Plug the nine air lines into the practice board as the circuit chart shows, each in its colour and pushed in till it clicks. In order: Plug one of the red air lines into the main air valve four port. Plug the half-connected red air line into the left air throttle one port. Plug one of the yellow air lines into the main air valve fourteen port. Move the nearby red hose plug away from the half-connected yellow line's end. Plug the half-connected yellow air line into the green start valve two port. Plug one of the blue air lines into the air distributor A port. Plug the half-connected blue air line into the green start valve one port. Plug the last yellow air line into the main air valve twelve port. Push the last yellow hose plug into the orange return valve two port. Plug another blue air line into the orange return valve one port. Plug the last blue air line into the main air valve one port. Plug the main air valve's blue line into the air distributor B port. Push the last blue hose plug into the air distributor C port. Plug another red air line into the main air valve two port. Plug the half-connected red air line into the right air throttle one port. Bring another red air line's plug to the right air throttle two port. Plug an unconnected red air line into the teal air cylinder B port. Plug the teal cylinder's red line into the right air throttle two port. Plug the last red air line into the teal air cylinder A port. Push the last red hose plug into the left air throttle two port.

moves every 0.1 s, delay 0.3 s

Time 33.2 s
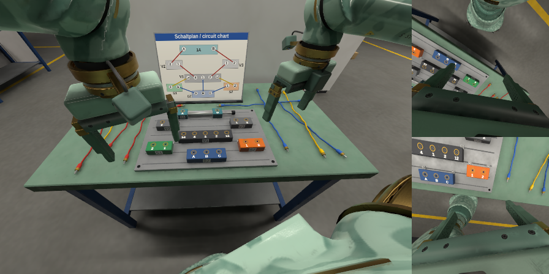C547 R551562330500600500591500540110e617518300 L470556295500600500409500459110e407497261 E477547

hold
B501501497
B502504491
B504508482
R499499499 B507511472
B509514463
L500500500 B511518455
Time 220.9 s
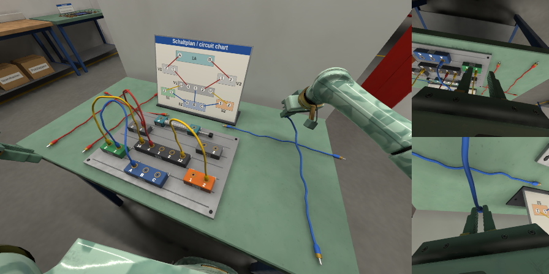C547 R574594368492588546402500482013e607558277 L384582308520590538411500545034e367543216 E512547

R467476487491483496500
R467477487491484496500
R468478486491484495500
R469479485492484495500
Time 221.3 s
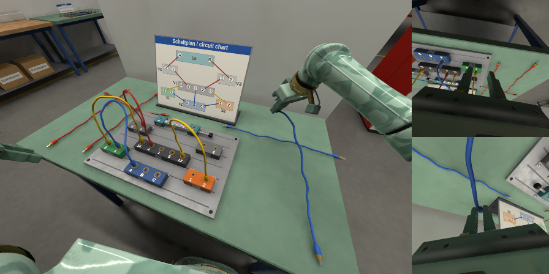C547 R559584362486594531409501458013e601550284 L384582308520590538411500545034e367543216 E512547

R471483482492484495500
R472486478492484494500
R473489475493484493500
R474491473493484493500
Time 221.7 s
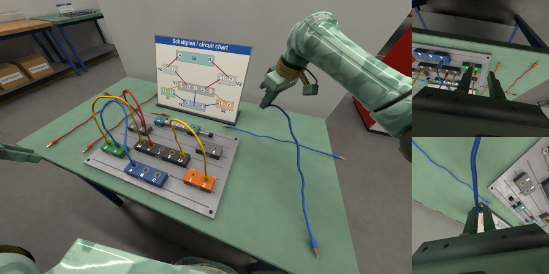C547 R546575355488598516422500437013e592541289 L384582308520590538411500545034e368543216 E512547

R475495470493484493500
R476498468494485493500
R480499472495487493500
R485500478496490495500
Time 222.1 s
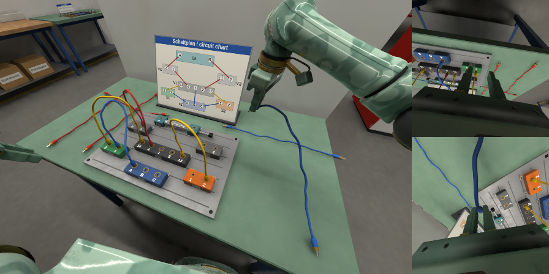C547 R534571343496600504441501419013e586535292 L384582308520590538411500545034e368543216 E512547

R492501487498495497500
R498500496499498499500
hold
hold
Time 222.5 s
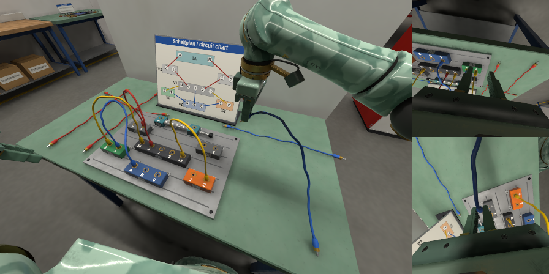C547 R527571334504600499454501411013e583531293 L384582308520590538411501545034e368543216 E512547

hold
hold
R501499500 B500501499
R502499500 B499502499
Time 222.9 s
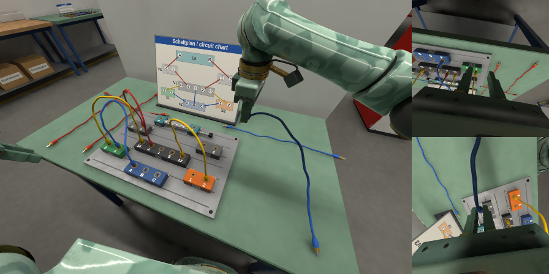C547 R527571334504600498455500411013e582531293 L384582308520590538411501545034e368543216 E512547

R502499501 B498504498
R503500500 B498505498
R504500501500499500500 B498506497
R505500502 B497507497
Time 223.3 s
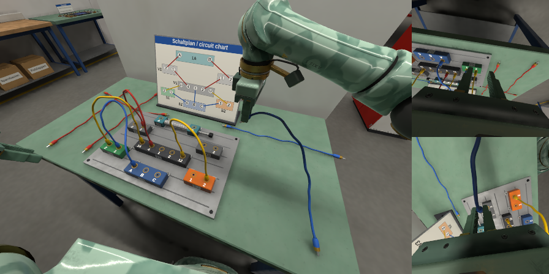C547 R527571334503600498454500411013e582531293 L384582308520590538411500545034e367543216 E512547

R505499503500499500500 B497508496
R505499502 B497508495
R506499502500499500500 B496509495
R507499503 B496511495
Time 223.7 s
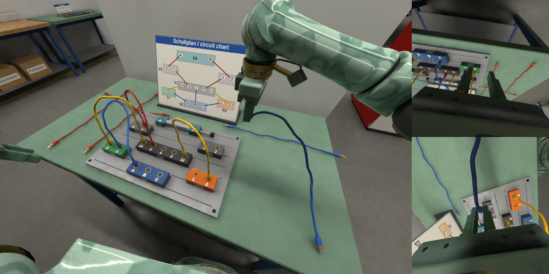C547 R529571335503600498456500410013e584531293 L384582308520590538411500545034e367543216 E512547

R507499503500499500500 B496512494
R506500504500498499500 B495512493
R508500504 B495513493
R509499504500499500500 B495513493
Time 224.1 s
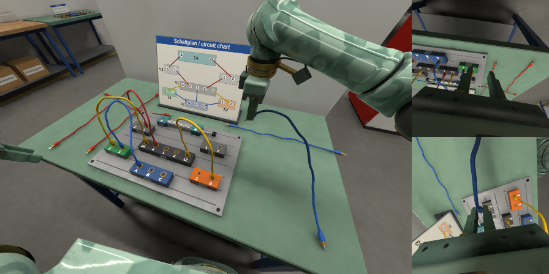C547 R532571337503600498457500410013e585532292 L384582308520590538411500545034e367543216 E512547

R509499505500499500500 B494514493
R509500505500498500500 B494515493
R508499504 B494515493
R509499505501498500500 B494515492
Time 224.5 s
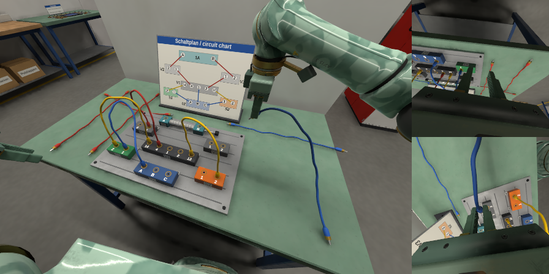C547 R536571339504600498459500409013e586533292 L384582308520590538411500545034e367543216 E512547

R510499505 B494515492
R509500505500499500500 B494515492
R509500505500498500500 B494515492
R509499505500498499500 B494516492
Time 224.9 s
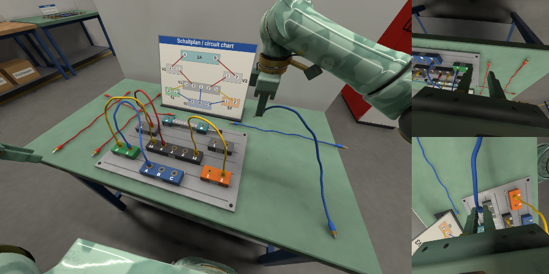C547 R540571341503600499461500408013e587534291 L384582308520590538411501545034e367543216 E512547

R509499505500499499500 B494515492
R508499505500499500500 B494515493
R509499505500498500500 B495515493
R509500505500498500500 B495514493
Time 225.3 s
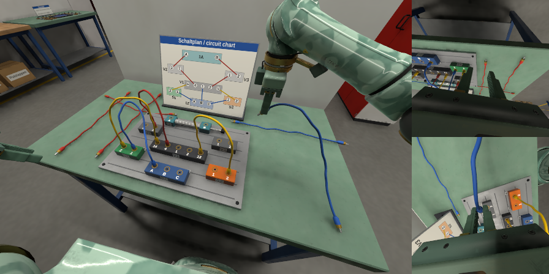C547 R544571344504600499463500407013e588534291 L384582308520590538411501545034e368543216 E512547

R508500505 B495513493
R508499504500499500500 B495513493
R507499504 B495512493
R506500504500499500500 B495511494
